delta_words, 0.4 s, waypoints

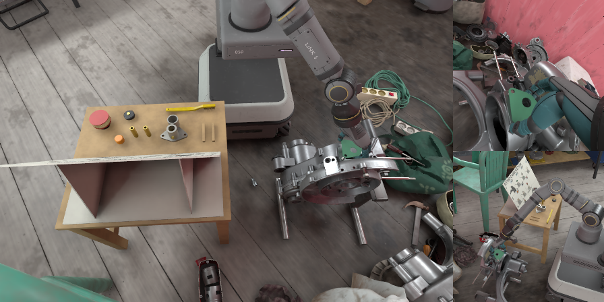R 346 644 364, 7 99 11, 59 5 -81, 57, tips 13 3 104, 20 74 105, 5 71 105. Base. Camera 1099, -1 88 48, 100 1 0

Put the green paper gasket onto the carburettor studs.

R left 1 down 2 near 1 tipaway 7 cw 1 tipright 7 close 2t500501500i499498500m500500500 B500500500
